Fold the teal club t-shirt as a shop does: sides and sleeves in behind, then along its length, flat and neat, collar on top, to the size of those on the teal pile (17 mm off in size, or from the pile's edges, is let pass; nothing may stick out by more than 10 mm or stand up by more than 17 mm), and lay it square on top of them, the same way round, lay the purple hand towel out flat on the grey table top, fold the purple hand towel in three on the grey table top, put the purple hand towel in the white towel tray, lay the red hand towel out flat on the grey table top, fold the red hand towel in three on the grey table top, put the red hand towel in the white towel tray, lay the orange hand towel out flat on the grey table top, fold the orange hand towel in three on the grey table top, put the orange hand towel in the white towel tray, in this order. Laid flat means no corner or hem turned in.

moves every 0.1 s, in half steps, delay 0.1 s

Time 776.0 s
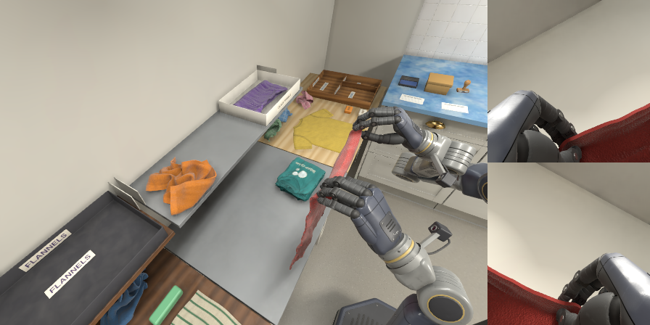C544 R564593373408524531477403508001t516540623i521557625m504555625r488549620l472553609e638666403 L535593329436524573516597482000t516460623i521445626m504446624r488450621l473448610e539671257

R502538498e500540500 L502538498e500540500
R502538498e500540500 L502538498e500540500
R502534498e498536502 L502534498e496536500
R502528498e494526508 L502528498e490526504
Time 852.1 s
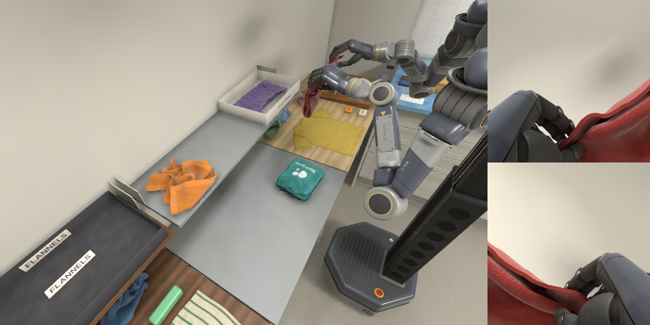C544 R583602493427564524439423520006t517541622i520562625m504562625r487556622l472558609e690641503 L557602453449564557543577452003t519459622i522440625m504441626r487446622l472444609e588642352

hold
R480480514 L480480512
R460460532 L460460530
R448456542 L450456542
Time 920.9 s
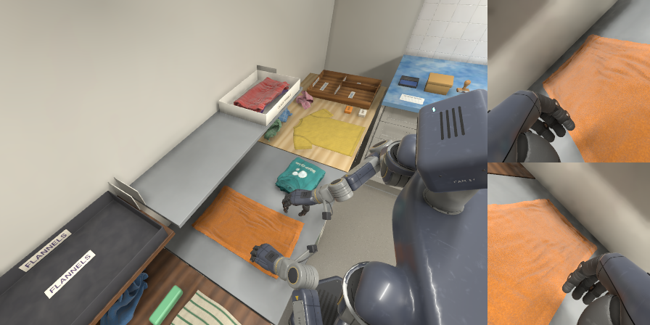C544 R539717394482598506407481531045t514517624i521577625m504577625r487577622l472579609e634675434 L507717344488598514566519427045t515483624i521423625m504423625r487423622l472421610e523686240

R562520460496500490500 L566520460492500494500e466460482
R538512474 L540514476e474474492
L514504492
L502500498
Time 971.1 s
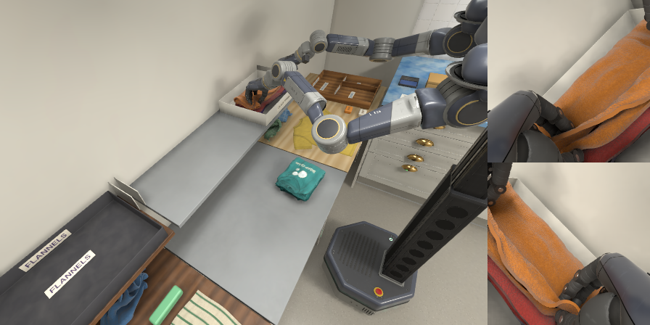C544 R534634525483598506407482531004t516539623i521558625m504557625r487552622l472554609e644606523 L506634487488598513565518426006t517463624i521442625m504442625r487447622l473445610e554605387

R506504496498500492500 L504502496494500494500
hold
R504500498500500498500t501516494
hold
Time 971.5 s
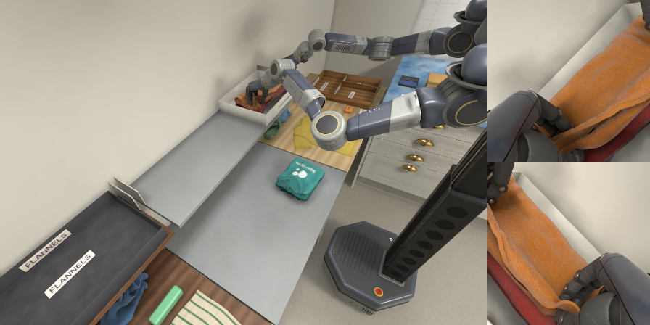C544 R535635525486599505406486531004t516539624i521558625m504557625r487552622l472554609e643605523 L506635487490599511566514426006t517463624i521442625m504442625r487447622l473445610e553604388

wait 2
R504500498500500498500 L502500498498500498500
R504500498498500496500t500511496i499493498m500498499r500502500l500502500 L502500498496500496500t499488496i500507498m500503499r500498500l499498500
R504498498498500494500t499501499i500499499m500502500r500507500l500506500 L504498496t498497499i500501500m500499500r500494500l500494500
R506498498t499494501i500503500m500504501r501508499l500508500 L506496496496500498500t498504500i500496500m500495500r501492499l499492500
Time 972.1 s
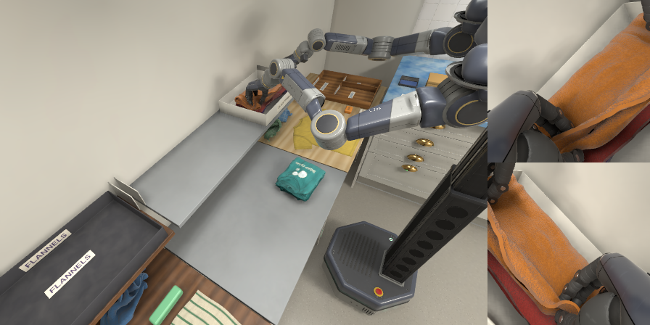C544 R535635525488599504406488532004t516539624i521558625m504557625r487553622l472555609e642604523 L506635487492599509566512426007t517464624i521442625m504442625r487446622l472444610e553603389

R506498496498500496500t499489501i500507500m500508500r501511500l500511500 L506498496496500498500t498508500i500493500m500492500r501492499l499490500
R506498496498500496500t499492501i500504500m500505500r500506500l501506500 L506496496496500498500t498505500i500496500m500496500r500495500l500495500
R506496494500500496500t499491500i500509500m500507500r500508500l501508500 L508496494496500496500t499509500i499492500m500494501r500492501l501493500
R508494494500500496500t500497500i500505500m500503500r500503500l500504500 L508496496t500504500i500496500m500497500r500494501
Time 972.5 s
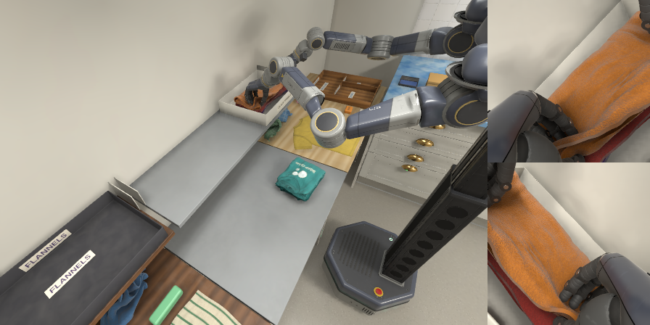C544 R536635524492600503406491532020t515529625i521564625m504564625r488564622l473565609e642603523 L507635486494600506566509425020t515470624i521436625m504435625r488437621l472434610e553602390

R508494494498500496500t500495500i500509500m500506500r500507500l500507500 L508494496498500496500t500506500i500495500m500494500r500493500l500493500
R508492492498500496500m500503500r500504500l500504500 L510492494496500496500t500503500i500498500m500497500l500496500
R510490492498500494500t500494500i500508499m500506500r500506500l500506500 L510490494496500498500t500505500i500496500m500495500r500495500l500495500
R510488492t500496500i500503500m500503500 L510486494498500498500
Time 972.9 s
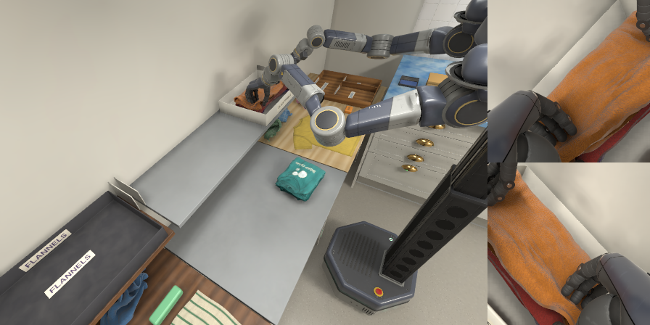C544 R537634523495600502405495532033t515524625i521574625m504570625r488571621l473572609e641602523 L508634485497600504566505425032t515477624i521430625m504430625r488429622l472427610e553601390

R508480494500500502500t500497500i500499500m500503500r500503500 L510480494500500500500t500503500i500497500m500497500r500497500l500497500
R508470494502500506500t500498500i500498501m500502500r500502500l500502500 L510472494504500504500t500502500i500498500m500498500r500498500l500498500
R510464494504500508500 L510464492508500506500
R512460494504500510500t500498500r500501500e512492510 L510460492508500508500t500502500i500499500m500499500r500499500l500498500
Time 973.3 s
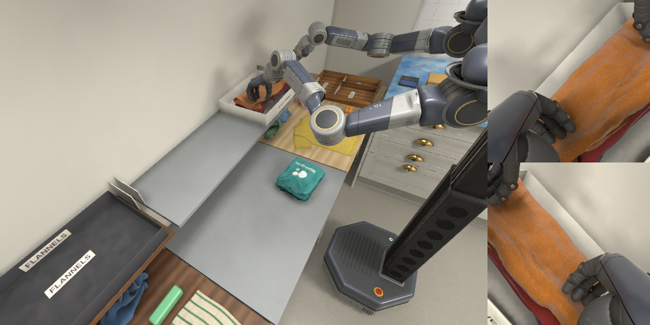C544 R538629522493600502405493532039t515520625i521575626m504574625r488574622l472576610e643601524 L510629484495600505566507425039t515480624i521426625m504426625r488426622l472424610e552600388

R512458492504500514500t500499500r500501500e518494512 L512460490510500510500t500501500i500499500m500499500r500499500
R514460492506500518500t500499500i500501500m500501500r500501500l500501500 L514460490514500512500t500501500i500498500m500499500r500498500
R516462490506498520500t500499500r500501500 L514462490516500514500i500499500m500499500r500499500e498506470
R518460490506500520500t500498500m500502500r500501500l500502500 L516460488516500514500t500502500i500499500m500499500r500499500l500499500
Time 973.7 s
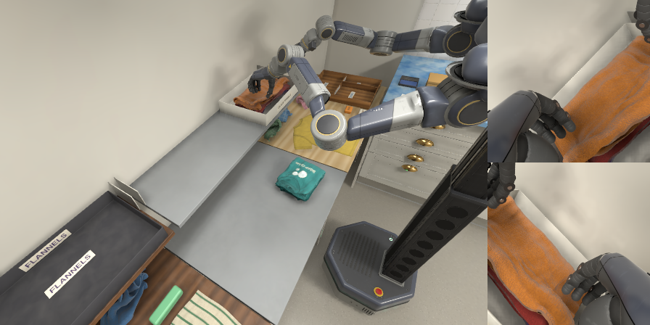C544 R541620521482598506407481531041t515519625i521575626m504575625r488576622l472577610e648602527 L512620483487598514565519427042t515481624i521425625m504425625r488424622l472422610e551601382

R518458488506500520500m500501500r500501500 L518458488516500514500m500499500r500499500
R518462488506500518500 L518462488514500512500
R512478492504500512500 L512476492510500508500
R504492498502500504500 L504492496
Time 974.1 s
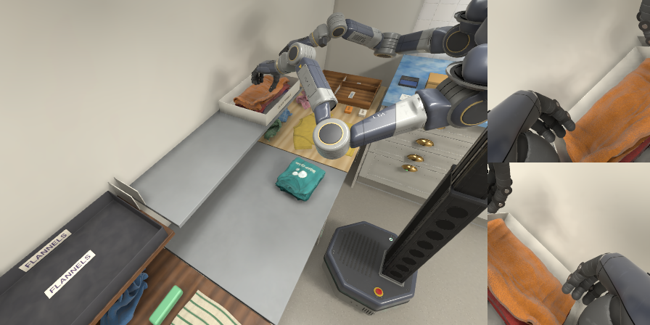C544 R543612519468594511411466530044t515517625i521576626m504576625r488576622l472579610e653604528 L515612481477594525563534430044t515483624i521424625m504424625r488423622l472422610e552604377

hold
R500500498
hold
hold
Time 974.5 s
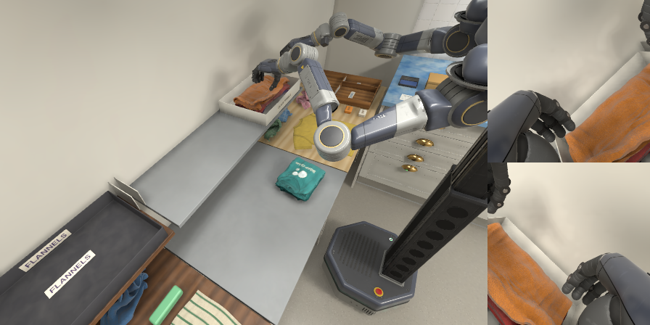C544 R543612519467594511411466530044t515517625i521576626m504576625r488577622l472579610e653604528 L514612481477594526562535430044t515483624i521424625m504424625r488423622l472422610e552604377

hold
R506498496
R504498498
hold
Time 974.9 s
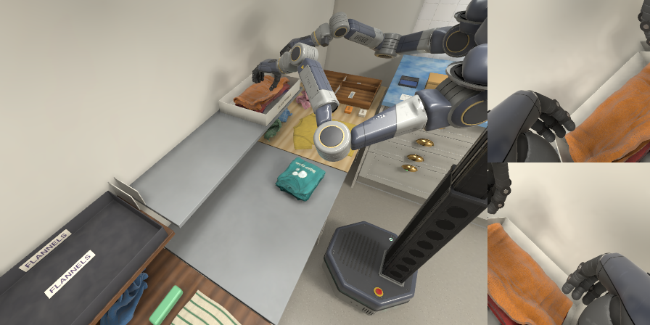C544 R544611519467594511411466530044t515517625i521576626m504576625r488577622l472579610e653604528 L515612481477594526562535430044t515483624i521424625m504424625r488423622l472422610e552604377

hold
hold
L472508512498500498500t500499500r500501500
L442516526496500498500i500501500l500501500
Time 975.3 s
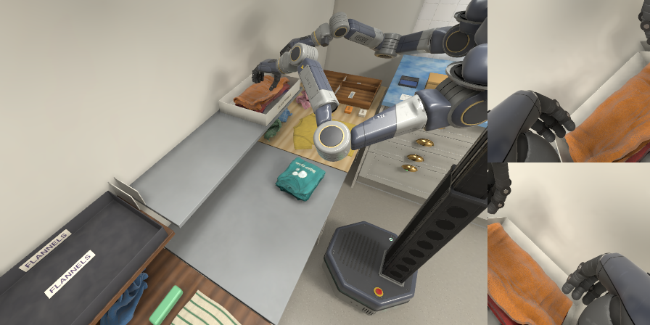C544 R543611519468594511411466530044t515517625i521576626m504576625r488577622l472579610e653604528 L514612482477594526562534430044t515483624i521424625m504424625r488423622l472422610e552603378

L438522528496500498500t501494500i500503500m500501500
L448526524498500496500t501500500i500501500m501500500r500501500
L464526516498500498500t500496500i500503500m500502500r500501500e500490526
L480528508498500498500t500501500i500499500e500494518
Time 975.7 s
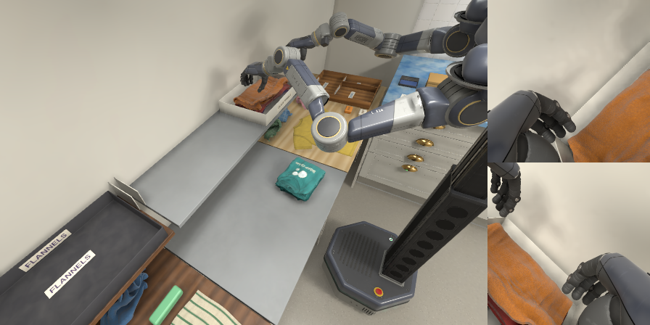C544 R543612519468594511411466530044t515517625i521576626m504576625r488577622l472579610e653604528 L500618488480595522563530429040t515480624i521426625m504424625r488424622l472422610e551600385

L494534502i500499500
L502538496i500499500
L506540494
L506540496
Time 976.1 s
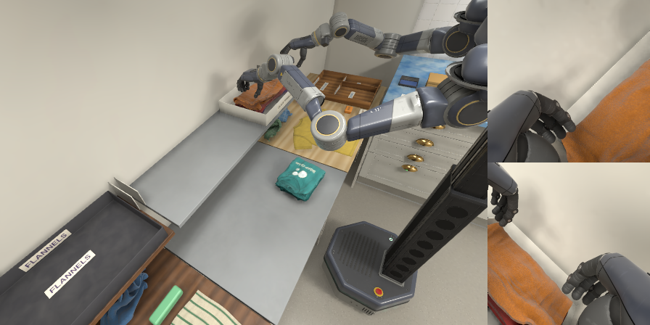C544 R544611519467594511411466530044t515517625i521576626m504576625r488577622l472579610e653604528 L499627488481596522564529429040t515480624i521426626m504426625r488425622l472422610e553604385

L506536494
L508532494
L510524494
L510516492
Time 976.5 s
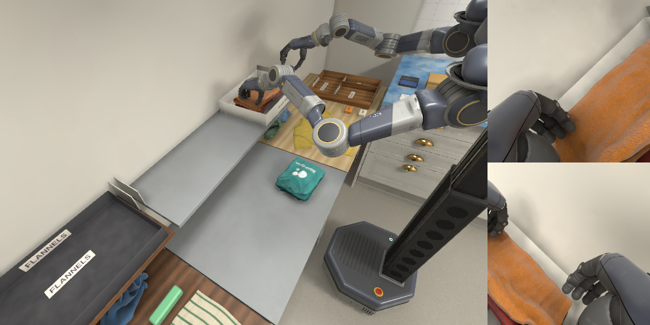C544 R543611519468594511411466530044t515517625i521576626m504576625r488577622l472579610e653604528 L500633487481596522564529429040t515480624i521426626m504426625r488425622l472422610e554608384

L508506492
L508502494t500501500
L506500496
L506500496
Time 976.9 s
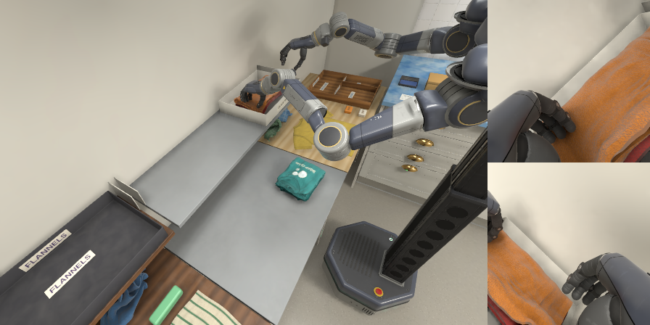C544 R543611519467594511411466530044t515517625i521576626m504576625r488577622l472579610e653604528 L502635486481596522564529429039t515480624i521426626m504426625r488425622l472422610e555610383

hold
L504498498
hold
Lt500502501
hold
L502496498
